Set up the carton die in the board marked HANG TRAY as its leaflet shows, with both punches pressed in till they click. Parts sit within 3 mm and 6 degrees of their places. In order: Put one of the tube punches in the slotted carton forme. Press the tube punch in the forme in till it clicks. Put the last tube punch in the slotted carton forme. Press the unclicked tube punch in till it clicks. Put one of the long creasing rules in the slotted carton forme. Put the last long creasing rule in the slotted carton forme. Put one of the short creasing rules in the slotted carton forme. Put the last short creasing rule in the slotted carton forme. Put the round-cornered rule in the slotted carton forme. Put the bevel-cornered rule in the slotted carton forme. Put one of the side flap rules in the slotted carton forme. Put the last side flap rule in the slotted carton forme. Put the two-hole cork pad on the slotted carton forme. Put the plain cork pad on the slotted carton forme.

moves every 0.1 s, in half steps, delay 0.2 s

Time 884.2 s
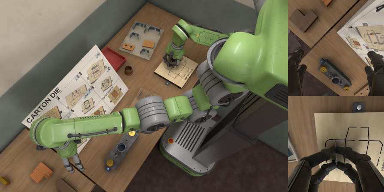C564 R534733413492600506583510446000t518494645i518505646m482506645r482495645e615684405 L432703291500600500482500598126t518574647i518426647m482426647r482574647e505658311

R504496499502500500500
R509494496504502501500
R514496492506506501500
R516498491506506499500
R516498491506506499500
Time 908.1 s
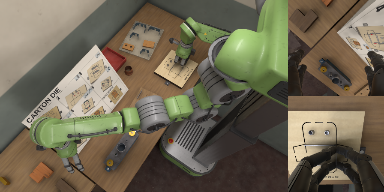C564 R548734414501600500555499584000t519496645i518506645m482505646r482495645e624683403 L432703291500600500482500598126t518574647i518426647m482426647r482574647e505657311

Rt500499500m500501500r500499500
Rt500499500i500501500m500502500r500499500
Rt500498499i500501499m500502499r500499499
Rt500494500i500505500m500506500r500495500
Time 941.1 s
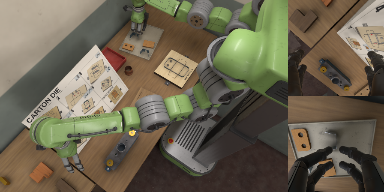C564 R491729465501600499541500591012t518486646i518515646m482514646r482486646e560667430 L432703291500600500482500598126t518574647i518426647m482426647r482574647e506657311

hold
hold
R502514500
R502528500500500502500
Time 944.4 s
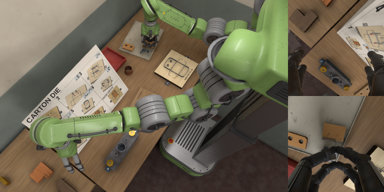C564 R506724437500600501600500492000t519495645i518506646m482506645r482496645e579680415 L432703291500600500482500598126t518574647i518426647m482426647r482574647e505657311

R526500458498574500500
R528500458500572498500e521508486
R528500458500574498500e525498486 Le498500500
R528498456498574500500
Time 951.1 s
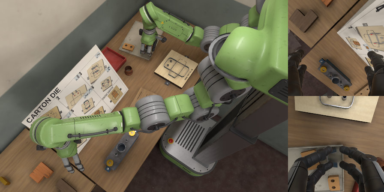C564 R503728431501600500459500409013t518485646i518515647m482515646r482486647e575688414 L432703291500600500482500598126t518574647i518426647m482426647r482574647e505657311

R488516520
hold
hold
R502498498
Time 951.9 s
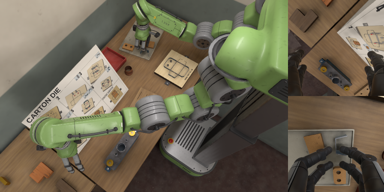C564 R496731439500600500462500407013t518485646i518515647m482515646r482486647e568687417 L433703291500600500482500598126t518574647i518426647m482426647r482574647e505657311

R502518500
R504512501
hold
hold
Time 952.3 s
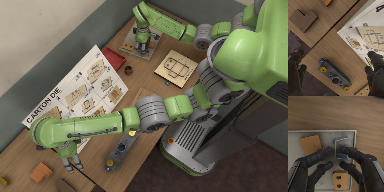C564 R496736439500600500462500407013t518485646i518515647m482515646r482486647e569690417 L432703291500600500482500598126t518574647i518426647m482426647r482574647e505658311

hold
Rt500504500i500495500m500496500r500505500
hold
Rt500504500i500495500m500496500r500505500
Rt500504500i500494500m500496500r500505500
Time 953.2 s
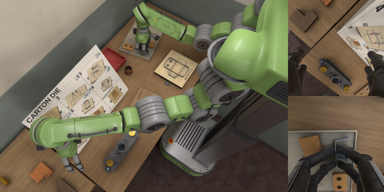C564 R496737439500600500462500407000t518492646i518508647m482509646r482493647e569691417 L432703291500600500482500598126t518574647i518426647m482426647r482574647e505658311

R506468499t500513493i500478488m500481490r500520489
R511456498t500521487i500467479m500470480r500531479
R528454491t500523486i500465476m500467478r500534476
R556460484498504500500
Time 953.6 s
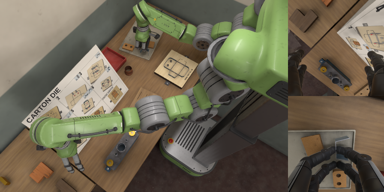C564 R497733439500600500462500407000t518494646i518506646m482507646r482495646e569689417 L432703291500600500482500598126t518574647i518426647m482426647r482574647e505658311

R582472476498508500500t500523486
R597486471500512500500
R603498470500514498500
R603502470498514498500
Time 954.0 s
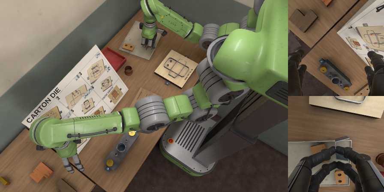C564 R507725435499600500460499409000t518495646i518505646m482506645r482496646e578688415 L432703291500600500482500598126t518574647i518426647m482426647r482574647e505658311

R601502470498514498500
R603502468500514498500
R597508471500514498500
R586520475498510498500
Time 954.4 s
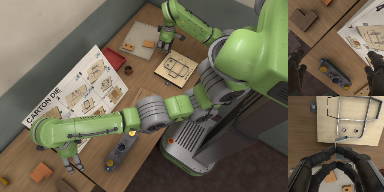C564 R529724429499600500450499413000t518495646i518505646m482506645r482496646e598690409 L433703291500600500482500598126t518574647i518426647m482426647r482574647e505657311

R566532482498506498500
R541538489500504498500
R519530495
R506514499
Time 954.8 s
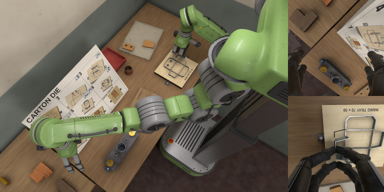C564 R545727424499600500444499417000t518495646i518505646m482506645r482496646e616693403 L433703291500600500482500598126t518574647i518426647m482426647r482574647e505658311

R504504501498500498500
Re515450495
Re517452495
hold
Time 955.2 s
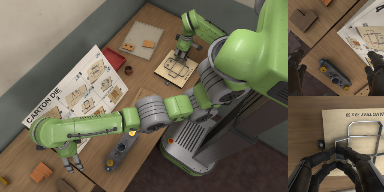C564 R549732423500600500443500418000t518495646i518505646m482506645r482496646e618696403 L432703291500600500482500598126t518574647i518426647m482426647r482574647e505658311

hold
R502502500502502502500
R502506500504502503500
R502506500
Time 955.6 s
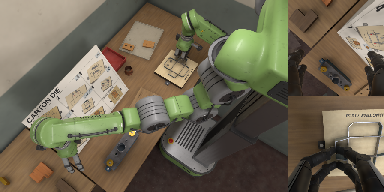C564 R549732422500600500443500418000t518495646i518505646m482506645r482496646e618696403 L433703291500600500482500598126t518574647i518426647m482426647r482574647e505658311

R500504500e502496500
hold
R502500502
hold
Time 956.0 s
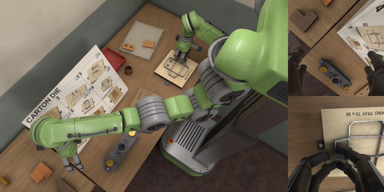C564 R549733423499600501442501418000t518495646i518505646m482506645r482496646e619696403 L432703291500600500482500598126t518574647i518426647m482426647r482574647e505657311

R502502498498500502500
R502502498495500503500
R504500501495500503500
R504500499497500504500
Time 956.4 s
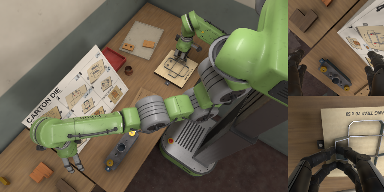C564 R548733422499600501442500418000t518495646i518505646m482506645r482496646e619696403 L432703291500600500482500598126t518574647i518426647m482426647r482574647e505657311

R502502498497500504500
R502508500
R504514503502500498500
R504508503
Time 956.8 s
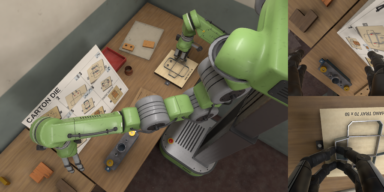C564 R548733422497600498443497418000t518495645i518505646m482506645r482496646e620697402 L432703291500600500482500598126t518574647i518426647m482426647r482574647e505657311

hold
hold
Rt500518490i500473484m500475485r500526484
Rt500506497i500490496m500491496r500510496
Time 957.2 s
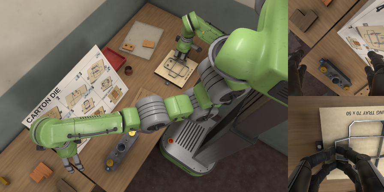C564 R549735423498600499443498418000t518495645i518505646m482506645r482496646e620698402 L432703291500600500482500598126t518574647i518426647m482426647r482574647e505657311

Rt500499500i500501500m500501500r500499500
Rt500499500m500501500
Rt500499499i500501499m500501499r500499499
Rt500498499i500502499m500501499r500498499
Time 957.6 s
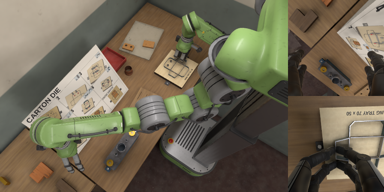C564 R549735423498600499442498418000t518493646i518506647m482507646r482495647e620698402 L433703291500600500482500598126t518574647i518426647m482426647r482574647e505657311

Rt500494500i500506500m500505500r500493500
Rt500494501i500507500r500493500
Rm500504501
Ri500502500m500503501r500497501
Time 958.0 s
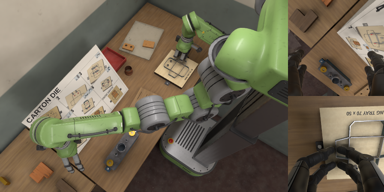C564 R549735423498600499442498418003t518490645i518509646m482509645r482492646e620698402 L432703291500600500482500598126t518574647i518426647m482426647r482574647e505657311

hold
hold
R502490500t500494500i500506500m500506500r500494500
R500480500t500488500i500512500m500512500r500488499
R489470504t500484500i500516500m500516500r500483499
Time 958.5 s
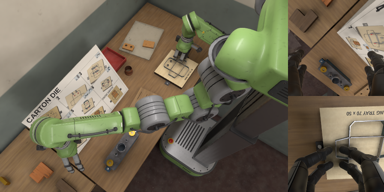C564 R549735423498600499443498418012t518486646i518514646m482514646r482486647e620698402 L432703291500600500482500598126t518574647i518426647m482426647r482574647e505657311

R472468511t500487500i500514500m500514500r500486500
R441476520500496500500
R416488527500492500500
R403494531500490500500
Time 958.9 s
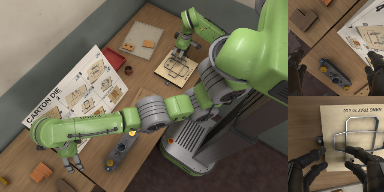C564 R545730424498600499443498418042t518470646i518529646m482529646r482471646e616695403 L433703291500600500482500598126t518574647i518426647m482426647r482574647e505657311

R398498534500490500500
R396498534502488500500
R396498534502486502500
R397498532502486502500
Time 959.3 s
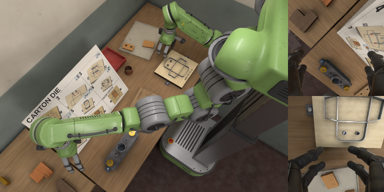C564 R525728430499600499448498415049t518467646i518533646m482533646r482468646e595693410 L432703291500600500482500598126t518574647i518426647m482426647r482574647e505657311

R396498534502488502500
R394496533502488502500
R396498534502488502500
R403504531502490502500
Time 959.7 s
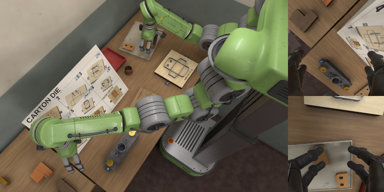C564 R501728437500600499457499410049t518467646i518533646m482533646r482468646e572689416 L432703291500600500482500598126t518574647i518426647m482426647r482574647e505657311

R416510527502494502500
R442520518499496504500
R470528511
R489520504
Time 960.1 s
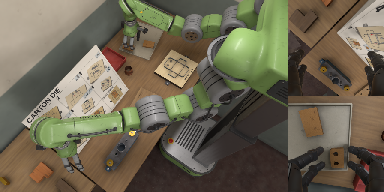C564 R482729443501600500463500407049t518467646i518533646m482533646r482468646e553679422 L432703291500600500482500598126t518574647i518426647m482426647r482574647e505657311

R500506502502500502500
hold
hold
R504510503
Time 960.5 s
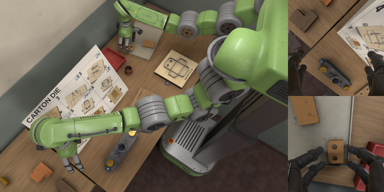C564 R475734445500600500464500407049t518467646i518533646m482533646r482468646e549677423 L433703291500600500482500598126t518574647i518426647m482426647r482574647e505657311

R505520505
R507520507
R507514505
R507508505
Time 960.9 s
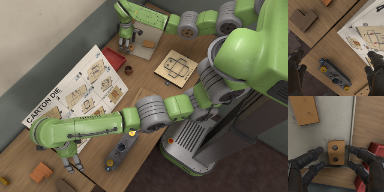C564 R475736446500600500465500407049t518467646i518533646m482533646r482468646e549677423 L432703291500600500482500598126t518574647i518426647m482426647r482574647e505657311

R507502507
R506500509
R504500509
R504500503
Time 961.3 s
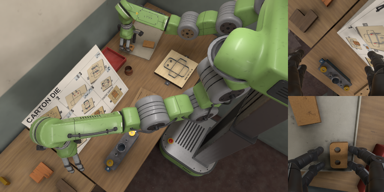C564 R476738447500600500464500407049t518467646i518533646m482533646r482468646e550678424 L432703291500600500482500598126t518574647i518426647m482426647r482574647e505657311

R502500498
R503502496
hold
R504500499
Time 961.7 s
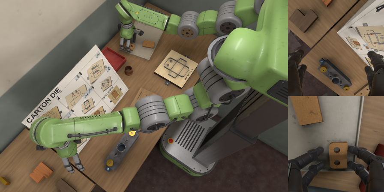C564 R476739448500600500464500407049t518467646i518533646m482533646r482468646e550678424 L432703291500600500482500598126t518574647i518426647m482426647r482574647e505657311

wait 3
Rt500505500i500495500m500495500r500505500
hold
Rt500505500r500505500
Rt500505500i500495500m500495500r500505500
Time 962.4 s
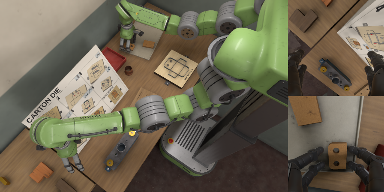C564 R476739447500600500464500407048t518468646i518532646m482532646r482469647e550678424 L432703291500600500482500598126t518574647i518426647m482426647r482574647e505657311

Rt500505500m500495500r500505500
Rt500505500i500495500r500505500
Rt500502499i500496499m500496499r500504499
Rt500505498i500491497m500491497r500509497
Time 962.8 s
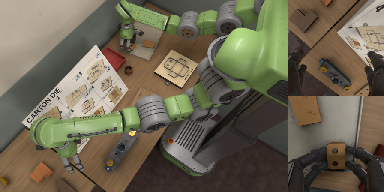C564 R476739447500600500464500407037t518475647i518527647m482527647r482474647e550678424 L432703291500600500482500598126t518574647i518426647m482426647r482574647e505657311

R504492501t500506498i500489497m500489497r500510497
R502480500m500490497
R504468499i500491498m500491498
R507456497
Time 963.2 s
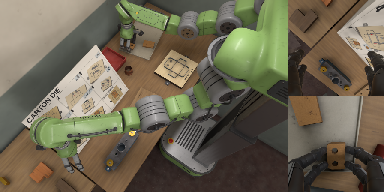C564 R476739447500600500464500407035t518475646i518526646m482526646r482475646e550678424 L432703291500600500482500598126t518574647i518426647m482426647r482574647e505657311

R520450490500492500500
R540448479500482500500
R561458469500470500500
R577478457500456500500
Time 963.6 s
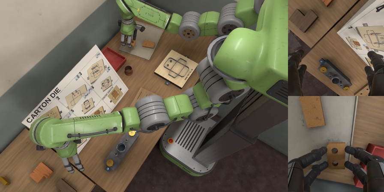C564 R478730446500600500467500406035t518475646i518526646m482526646r482475646e551678423 L432703291500600500482500598126t518574647i518426647m482426647r482574647e505657311

R584494453500446498500
R582500454500442498500
R577500457498442498500
R573500459498442498500
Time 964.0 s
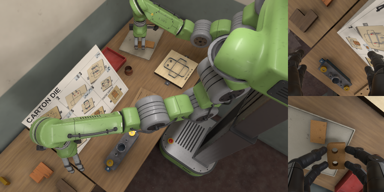C564 R495724437499600501502501400035t518475646i518526646m482526646r482475646e565684418 L433703291500600500482500598126t518574647i518426647m482426647r482574647e505657311

R573502459500442498500
R575502459500442498500
R577500457498442498500
R584502454498442498500
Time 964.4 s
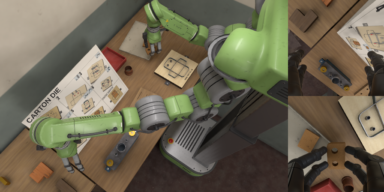C564 R508724429499600500539501408035t518475646i518526646m482526646r482475646e581687412 L432703291500600500482500598126t518574647i518426647m482426647r482574647e505657311

R581508456500446498500
R572520461500456498500
R557530468498470498500
R534536482498484498500
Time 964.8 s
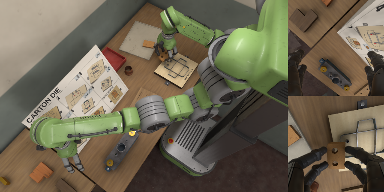C564 R525725419499600500573501432035t518475646i518526646m482526646r482475646e598687407 L433703291500600500482500598126t518574647i518426647m482426647r482574647e505657311

R516528493500492500500
R506512499500498500500
hold
R504500501
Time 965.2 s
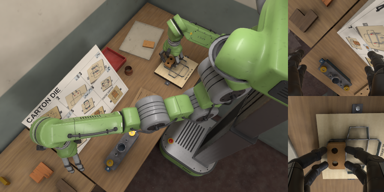C564 R533732414500600500583500444035t518475646i518526646m482526646r482475646e607690406 L432703291500600500482500598126t518574647i518426647m482426647r482574647e505657311

hold
R504502501
R502506500
R502508498
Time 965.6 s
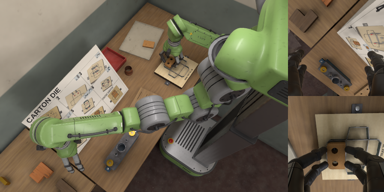C564 R533732414500600500583500444035t518475646i518526646m482526646r482475646e607690406 L433703291500600500482500598126t518574647i518426647m482426647r482574647e505657311

R502506498
R502502500
hold
R504500501
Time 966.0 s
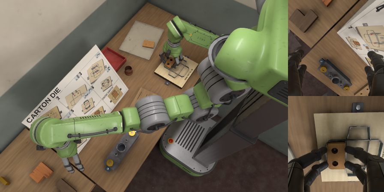C564 R533733414500600500583500444035t518475646i518526646m482526646r482475646e607691406 L432703291500600500482500598126t518574647i518426647m482426647r482574647e505657311

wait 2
Rt500503499i500496499m500495499r500505499
Rt500499500i500499500m500499500r500501500
Ri500501500m500501500r500499500
Rt500498500i500502500m500502500r500498500
Rt500498500i500502500m500502500r500498500
hold
Rr500498500
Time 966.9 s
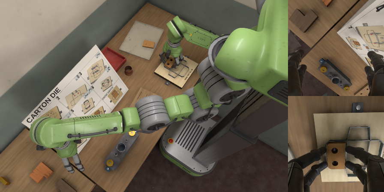C564 R533734414500600500583500444038t518473646i518527646m482527647r482473647e607691406 L432703291500600500482500598126t518574647i518426647m482426647r482574647e505657311

Rt500499500
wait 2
R502490500t500495500i500506500m500506500r500495500
R500480502500502502500t500494500r500494500
R491474515500508502500
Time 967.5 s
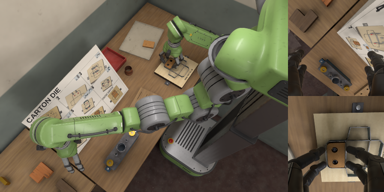C564 R533733414500600500583500444042t518471646i518529646m482529647r482471647e607691406 L432703291500600500482500598126t518574647i518426647m482426647r482574647e505657311

R480476533500518500500
R462484550500538498500e447486511
R449492566500558500500e438490519
R446498569500570500500
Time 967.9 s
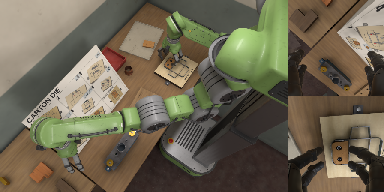C564 R531729416499600500580501440052t518465646i518534646m482534647r482466647e604689406 L433703291500600500482500598126t518574647i518426647m482426647r482574647e505657311

R449500568502576500500
R451498566502576500500
R451498566502576502500
R451502566502570502500
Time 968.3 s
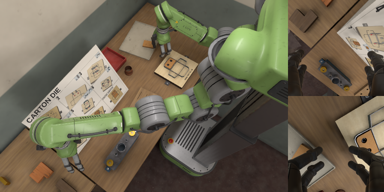C564 R519728432500600500539499408053t518465646i518534646m482534646r482465647e590688411 L432703291500600500482500598126t518574647i518426647m482426647r482574647e505657311

R451510564502560502500
R465522548502542500500
R481528527500520502500
R494520511500508502500
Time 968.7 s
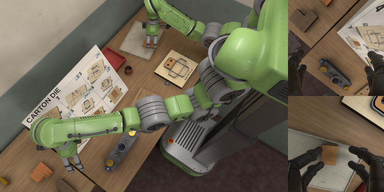C564 R507729446500600500487500401053t518465646i518534646m482534646r482465647e576688419 L433703291500600500482500598126t518574647i518426647m482426647r482574647e505657311

R502506502502502502500
hold
hold
R504514501
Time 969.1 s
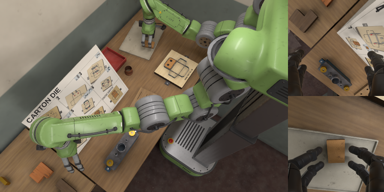C564 R504734450500600500477500403053t518465646i518534646m482534646r482465647e574689421 L432703291500600500482500598126t518574647i518426647m482426647r482574647e505657311

R504528501
R504526501
R504516499
hold
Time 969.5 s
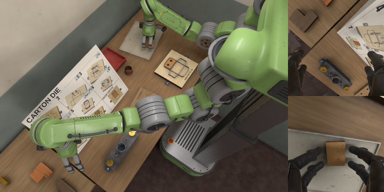C564 R505737450500600500478500403053t518465646i518534646m482534646r482465647e574691420 L432703291500600500482500598126t518574647i518426647m482426647r482574647e505657311

hold
hold
hold
Rt500503500i500498500m500497500r500503500
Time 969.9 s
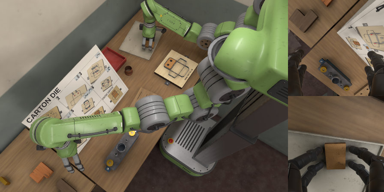C564 R505739450500600500478500403053t518465646i518534646m482534646r482465647e575692420 L432703291500600500482500598126t518574647i518426647m482426647r482574647e505657311

Rt500505500i500495500m500495500r500505500
Rt500505500r500505500
Rt500505500i500495500m500495500r500505500
Rt500505500i500495500m500495500r500505500
Rt500505500i500495500m500495500r500506500
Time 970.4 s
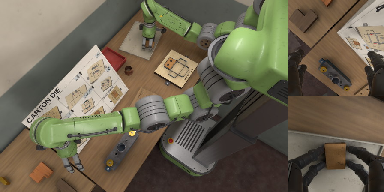C564 R505739450500600500478500403046t518469647i518531646m482531647r482469647e575692420 L432703291500600500482500598126t518574647i518426647m482426647r482574647e505657311

Rt500501500i500498500m500498500r500503500
Rt500504499i500493498m500493498r500507498
R502498500t500507498i500489497m500489497r500511497
R502488500
R504474501
